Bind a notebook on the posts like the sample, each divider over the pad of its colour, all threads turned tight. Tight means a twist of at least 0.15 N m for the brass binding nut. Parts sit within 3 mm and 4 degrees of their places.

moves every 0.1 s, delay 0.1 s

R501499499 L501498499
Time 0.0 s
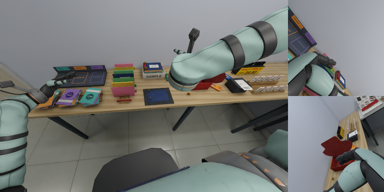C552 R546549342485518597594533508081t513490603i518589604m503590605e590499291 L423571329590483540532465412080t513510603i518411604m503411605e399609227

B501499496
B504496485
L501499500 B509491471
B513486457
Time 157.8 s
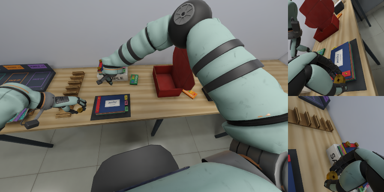C556 R451608342501600500433500574018t513523604i518552606m503554605e526522311 L425605296501600500423501436018t513476604i518446605m503445606e376575216

R471515469500489500500 L458515486500492501500e500500468
R477516475500492501500 L466515489500494501500e501502476
R485513483500495501500 L476513492500496501500e502502485
R494507491500497500500t500511497m501495498 L489507496t500492498i499506498m501504498
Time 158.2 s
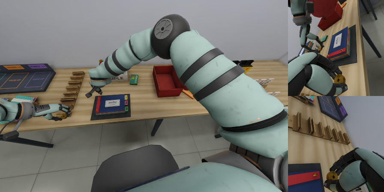C556 R440615330500600500423500564018t513523604i518552606m503554605e518528308 L409612291501600500430501428018t513476604i518446605m503445606e376576205

R500501497 L498501498499499501500t500494498i499505498
R502499499
R502498499500500501500 Lt500492498i500504499m500503499
Lm500502499
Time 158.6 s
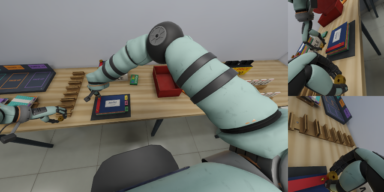C556 R438616328500600500422500562018t512522604i518552606m504554605e517529308 L406614291500600499431500427019t512478604i517446605m504446605e376576204

hold
hold
hold
R502499500 L502498500
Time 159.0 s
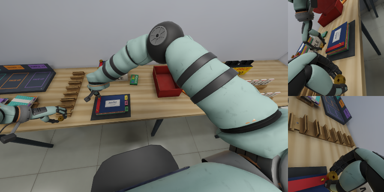C556 R438616328500600500422500562018t512522604i518552606m504554605e518529308 L406614291500600499431500427019t512477604i518446605m504445605e376576204

R503499501 L503498500
hold
hold
hold
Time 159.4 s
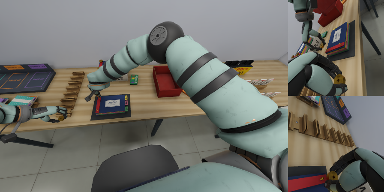C556 R439617329500600500422500562018t512522604i518552606m504554605e518529308 L407614291500600499431500427019t512477604i518446605m504445605e376576205

Re504507504
Re511517510
R502499499e515526513
R502499500e515529512
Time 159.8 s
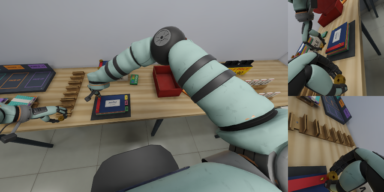C556 R439617329500600500422500562018t512522604i518552606m504554605e522535312 L407614291500600499431500427019t512477604i518446605m504445605e376576205

R501502498e508524507 Lt502493499
R499506495e500516501
R498508494
R499506496
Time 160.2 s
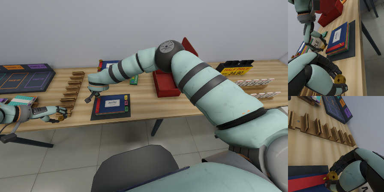C556 R438619328500600500422500562018t512522604i518552606m504554605e524543313 L407614291500600499431500427019t513477605i518446605m504445605e376576204

R501505498t502511497
R502504499
R502503499
R502504499
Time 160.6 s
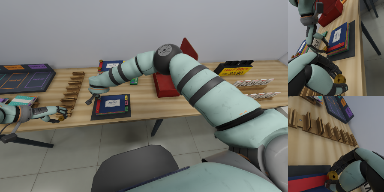C556 R438622327500600500422500562018t513523604i518552606m504554605e523544313 L407614291500600499431500427019t513477605i518446605m504445605e376576205

R502505500500514499500
R501502500499534499500
R501499499500546500500
R502500500501550500500m500496499
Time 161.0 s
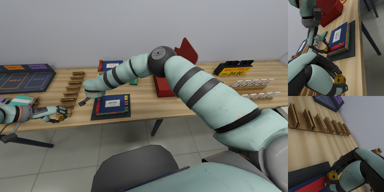C556 R437622328500600499455501589018t513522604i518552606m504554605e515544308 L407614291500600499431500427019t513477605i518446605m504445605e376576205

R502500499500538500500t500505499i500496499m500498499
R502499499500518500500t501500500i500501500m500499500 Lt500492498
Rt501499500m500501500
Rt501498500i500502500m500501500
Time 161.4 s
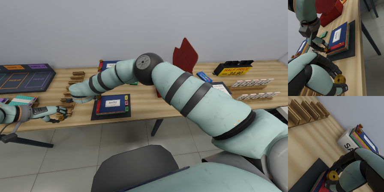C556 R438623328500600499487500599020t513521604i518553606m504555605e509545303 L407614291500600499431500427019t513477605i518446605m504445605e376576205

R502496498t500498500i500502500m500502500
R501492498t500497500i500503500m500503500
R502489499499502501500t500494500i499510499m500507500
R504489499498505502500t500496500
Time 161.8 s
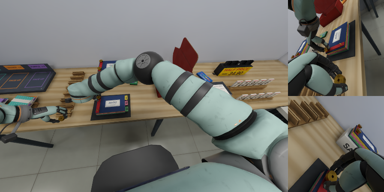C556 R438620328499600499489501599027t513518604i518558606m504558605e509543303 L407614291500600499431500427019t513477605i518446605m504445605e376576205

R507489498496509504500i500506500
R509488498494513506500
R510488498494516507500 L506498502500497500500
R510490498494516507500t500502500i500499500m499500500 L512499505501493500500
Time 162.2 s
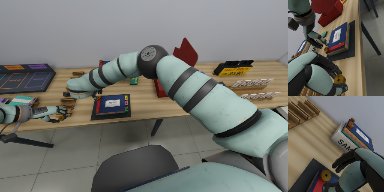C556 R441616327490599492507508599035t513516604i518564606m504563605e513540306 L408614291500600499433500426019t513477605i518446605m504445605e376576205

R510493498493515507500t500507500i500494500m499494500 L519500509501489500500
R510497498493515507500t500512500i500488500m500488500 L526500513500486500500
R510499497493516507500t500512500i500487500m500488500e510508507 L530501515500484500500e505514521
R510500497494516506500t500506500i500492500m500494500 L530501515500483500500t500491498i499506499m500503499e508518523
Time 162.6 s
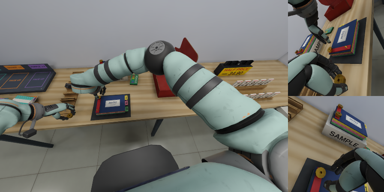C556 R444615326477596486529521593016t513525605i518554606m503553605e518541310 L418615297500600500449500414019t513477605i518446605m504445605e377580211

R510501498494515506500t500504499i500496499m500498499 L530501514500482500500t500490497i499506498m500504499e510518525
R509500497494515507500t500501500i500496500m500497500 L530500514500482500500t500489497i499507498e512518527
R510500497493515507500i500498500m500499500 L530500515500483500500t501489497e515519530
R510500497493516507500t500503499i500496499m500498500 L530500515501483500500e518520532
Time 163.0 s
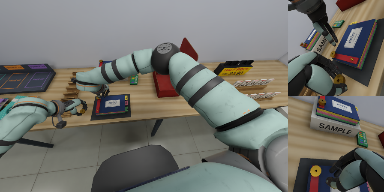C556 R448615325462591484549535580008t513528604i518549606m503550605e523543313 L432616305500600499477499403018t512477604i517446605m504445605e382588224

R510501497494516507500t500501500i500499500m500498500 L527500513501485500500
R510501497494515506500t500502500i500498500m500499500 L521499510500488500500
R510501497493515506500t500505499i500496499m500498499 L513499505500492500500
R509500496493515507500t499501500i500501500m500499500 L506499501t501491498i500506499
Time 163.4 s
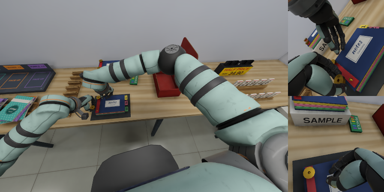C556 R451616324451586485561546564004t513531604i518546605m503548605e529546316 L439616309500600499492499400018t512477604i517446605m504445605e388593233

R509500496494515507500i500502500 Lt501493498i500504499m500503499
R510501497494516507500 L501498499
R510501497493516507500t500499501i500501500
R509501497493515507500
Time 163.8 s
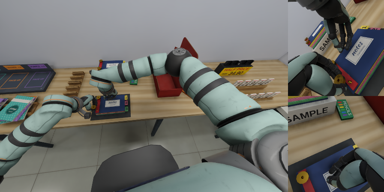C556 R454616323439578491569559543004t512531604i518548605m503548605e536551318 L439616309500600500493500400019t513477604i518446605m503445605e389593234

R509501496494515507500
R510501496494515506500
R510500496493515506500
R509501496493516507500
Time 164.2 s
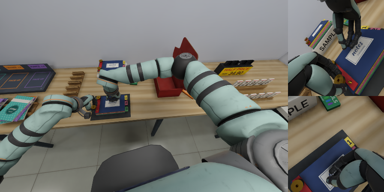C556 R458617322429570500569570516005t513531605i518548605m503548605e543556320 L439616309500600500493500400019t513477604i518446605m503445605e389593234

R509501497494516507500
R509501496494515507500
R508503496494514506500e515519498
R507506496495512506500
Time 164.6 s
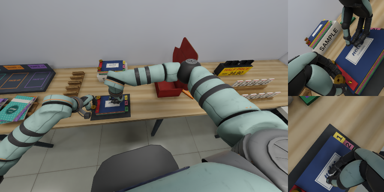C556 R461618321424564510564577496005t513531605i518548605m503548605e550563319 L439616309500600500493500400019t513477604i518446605m503445605e389593234

R505507498497508504500
R503507499
R501504499
R500501499500500500500
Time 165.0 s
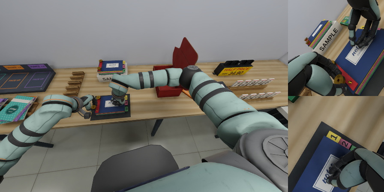C556 R462622321423562513561579490004t513531605i518548605m503547605e552567319 L439616309500600500493500400019t513477604i518446605m503445605e389593234

R501499499
Rm500502501
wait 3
Rm500503501 L500499499
hold
hold
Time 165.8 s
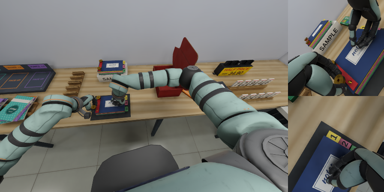C556 R462622321423562513561579490004t513531605i518548605m504547605e552567319 L439617309500600500493500400019t513477604i518446605m503445605e388593233

hold
R501501499
R501503499
R501504499m500504501
R500504499
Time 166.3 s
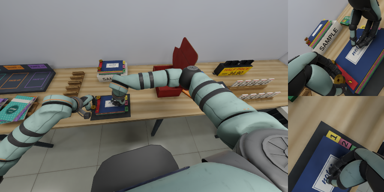C556 R462622321423562513561579490003t513531605i518548605m504544604e552567319 L439617309500600500493500400019t513477604i518446605m503445605e388593234

R500505500m499508502
R500505500m499509503
R499505500m499511504
R499506500m499513505
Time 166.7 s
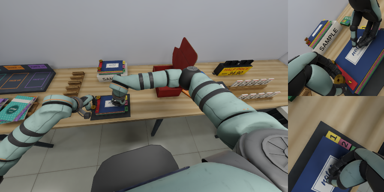C556 R462623321423562513562578490002t513531605i518548605m504542602e552568319 L439617309500600500493500400019t513477604i518446605m503445605e388594234

Rm499514505
R499506499m499516506
Rm499517506
Rm499518506
R499506500m499519506
R499507500m499521506 L503501499
L506505499
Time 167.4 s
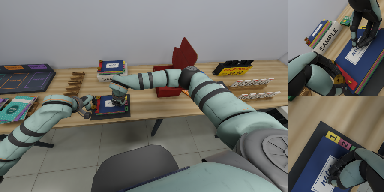C556 R462623321423563513562578489002t513531605i518548605m504542603e551568319 L439617309500600500493500400019t513477604i518446605m503445605e388594234

Rm499523507 L505507499
Rm499524507 L503506500
Rm499525507 L501505500
Rm499526506 L500504500
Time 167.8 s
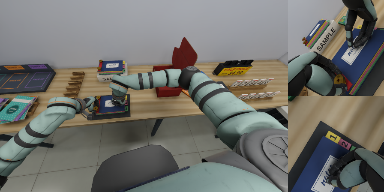C556 R462623321423563513562578489002t513531605i518548605m504542604e551568319 L441620309500600500493500400019t513477604i518446605m503445605e390596234

Rm499527506 L500504500
Rm499528506 L500503500
Rm499529506 L500502500500513500500
Rm499530506 L500501499500534500500
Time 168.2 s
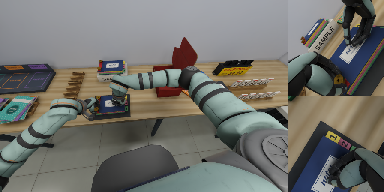C556 R462623321423563513562578489002t513531605i518548605m504543604e551568319 L441622309500600500490500401019t513477604i518446605m503445605e389595233

Rm498531506 L499500499500547499500e483478497
R499507500 L499499499500549499500i500505499m500504499
Rm498532505 L500499500500536499500t500497499i500502499m500502499
R500507500 L500499500500517499500t499500500i500499500m501500500
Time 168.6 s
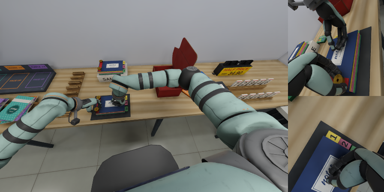C556 R461623321423562513562578489003t513531605i518548605m504544604e551568319 L441622309500600500431500428018t514477604i518446605m503445605e383587234

Rm498532505 Lt499501500m500498500
Rm498533505 L500499500500500500500t499501500i500498500m500498500
Lt500502500i500498500m500497500
Lt500503500i500496500m500497500
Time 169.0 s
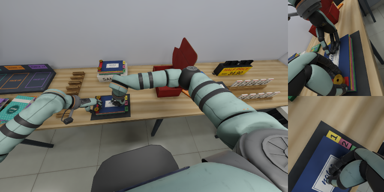C556 R461623321423562513561578489003t513531605i518548605m503545604e551568319 L441622309501600500425500434022t513479604i518444605m503443605e383587234

R500507499m499533505 Lt500506500i500493500m500494500
hold
R501507500m499533505
Rm498534505
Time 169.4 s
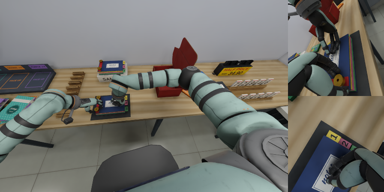C556 R461622321423562513561578489004t513531605i518548605m504547604e552567319 L441622308501600500425500434034t513484604i518438605m503438605e383587234

Rm498533505
L500499501
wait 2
Rm499532505 L501499501t500501500i500499500m500499500
L504498504500500501500
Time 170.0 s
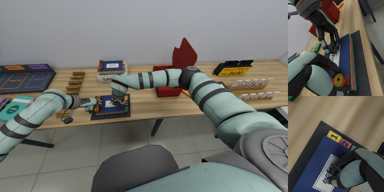C556 R461622321423562513561578489005t513531605i518548605m503548605e552567319 L441622309501600500425500434035t513484604i518437605m503437605e383587234

L506497508500499501500
L503497511500495501500
Rm499531505 L498498513500491500500
L500499514500489500500
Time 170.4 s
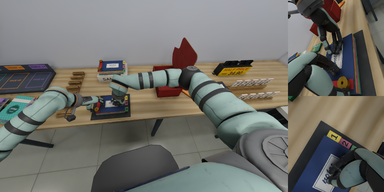C556 R461622321423562513561578489005t513531605i518548605m503549606e552567319 L441622313500600500430499428040t514489604i518436605m503436605e385587238

Rm499530504 L504499514500489500500t499496500
L509499509500493500500t500495500
R501507500m499529504 L513499504t501493500
Rm499529504 L515499498500499500500t504492500
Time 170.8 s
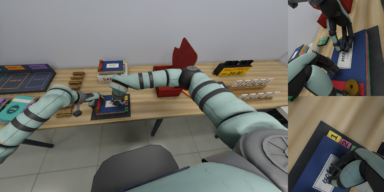C556 R462622321423562513561578489005t513531605i518548605m503549606e552567319 L443622317499600499438499421040t508489604i518436605m503436605e387588241

L514499492t507493500
Rm499528504 L509499488t511496501e501507494
L504499485t512502501
L497500486t509507501
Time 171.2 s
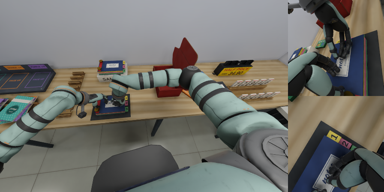C556 R462622321423562513561578489005t513531605i518548605m503548606e552567319 L447621314499600500438499421027t511476603i518436605m503436605e387590239

R500507500m499528504 L491500490t505509501
Rm499527504 L487499496t501510501
L486500502t498508501
L489500508t496506501
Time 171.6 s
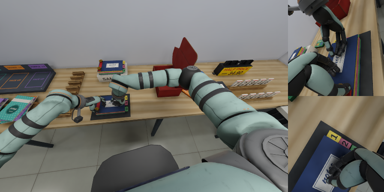C556 R461622321423562513561578489005t513531605i518548605m503548606e552567319 L443622310499600499439499421036t520485604i518436605m503436605e385588236

Rm499526503 L494499512t495503500
L500499513t494499500
L505500512t494496500
L510499509t496494500
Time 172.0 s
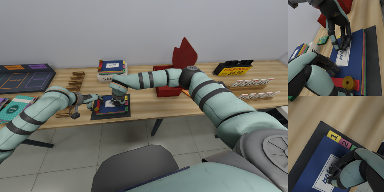C556 R462622321423562513561578489005t513531605i518548605m504548605e552567319 L441622315500600499439499421044t514493605i518436605m503436605e386588239

Rm499526505 L513499504t499491500
L515499498t502490500
L514499493t506491500
L510499488t510493500
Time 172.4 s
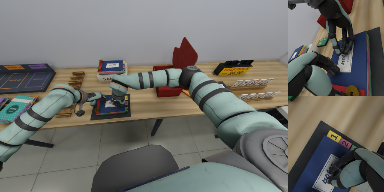C556 R462622321423562513562578489005t513531605i518548605m503547605e552567319 L446622316499600500438499421037t503486604i518436605m503436605e388589241

L505499484t514498500
L498499485t513505501
L491500489t509509502
L487500495t504512502
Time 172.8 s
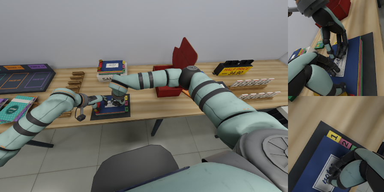C556 R461622321423562513561578489005t513531605i518548605m503548605e551567319 L446621311499600500438499421026t517475603i518436605m503436605e385589237

L486500502t500513502
R500508501 L488501507t496512501
L491500511t495509501
Rm499526506 L498500514t494503500
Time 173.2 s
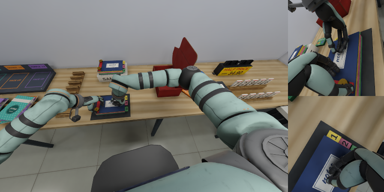C556 R461622321423562513561578489005t513531605i518548605m504548605e551567320 L441622313499600499439499421043t520492605i518436605m503436605e384587237

L505500513t493499500
L510499509t492494500
R500508500 L513499505t493489500
L514499499t498486500
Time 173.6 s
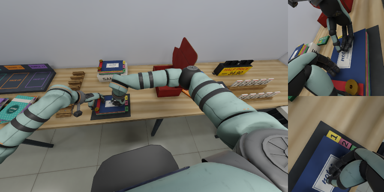C556 R462622321423562513562578489004t513531605i518548605m504547606e552567320 L443622317499600499439499421048t509497604i518436605m503436605e387588241

L514499493t504486500
Rm499527505 L510499488t509488500e502506494
R500506500 L505500485t513493501
L499500485t514500502
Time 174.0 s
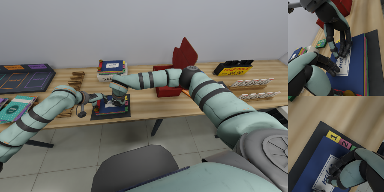C556 R462622321423563513562578489004t513531605i518548605m503547606e552567319 L447622314499600500438499421027t502476602i518436605m503436605e388590239

Rm499527504 L492500488t513507502
R500507500 L487500494t509513503
L485500499t504518503
Rm499528504 L489501501t497519503
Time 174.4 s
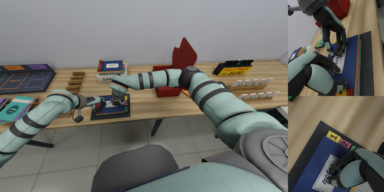C556 R461622321423562513561579489004t513531605i518548605m503546605e551568319 L444622311500600500438500421024t523473602i518436605m503436605e384588236

R500508501 Lt493518502
Lt491513501
Lt492504500
Rm499529505 Lt494496500
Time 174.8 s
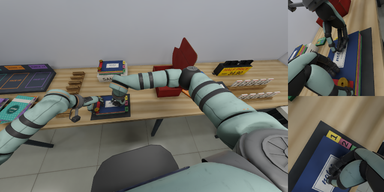C556 R462623321423562513561578489004t513531605i518548605m503546604e552568319 L442622311500600499439499421043t517492605i518436605m503436605e385588236

Rm499530505 Lt496493499
L500499501
L497499506t500496500
Rm499530505 L496499511t500496500
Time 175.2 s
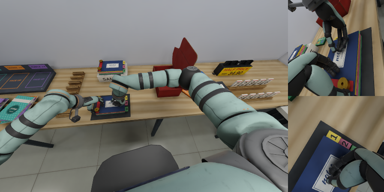C556 R462623321423562513561578489004t513531605i518548605m504546604e552568319 L442622312499600499439499421040t513489604i518436605m503436605e385588236

Rm499531505 L501500513
L507500512t500495500
L511499508t501494500
L514499502
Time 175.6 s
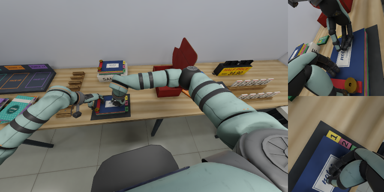C556 R462623321423562513561578489004t513531605i518548605m504546605e552568319 L442622317499600499439499421039t510488605i518436605m503436605e387588240

L515499496t504494500
R500507500m499532506 L513499491t507496500
L508499487t511499500
L502499485t511504501
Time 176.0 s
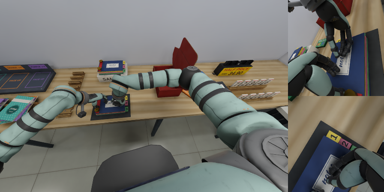C556 R462622321423562513561578489004t513531605i518548605m503547605e552567319 L447622315499600500438499421028t508477603i518436605m503436605e388589240

R500507500 L495500487t508508501
L490501491t504510501
L487500497t501511501
Rm499530504 L488499501500500500500t498509501
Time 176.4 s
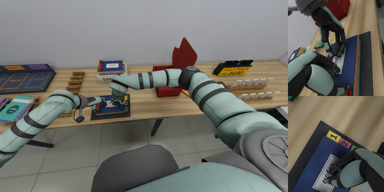C556 R461622321423562513561578489005t513531605i518548605m504548606e551567319 L445622310500600500439499421033t520482604i518436605m503436605e385588236

L493500502t496506501
Rm499529503 Lt494503500
Lt495498500
R500507501 Lt496496500
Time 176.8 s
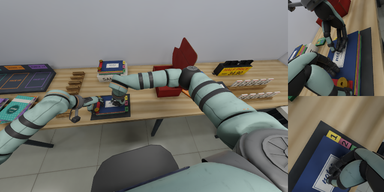C556 R461622321423562513561578489005t513531605i518548605m504548606e552567319 L442622311500600500439500421041t515490605i518436605m503436605e384587235

L500499502
L497499507
R501507500 L497499511t499496499
Rm499528504 L501499512
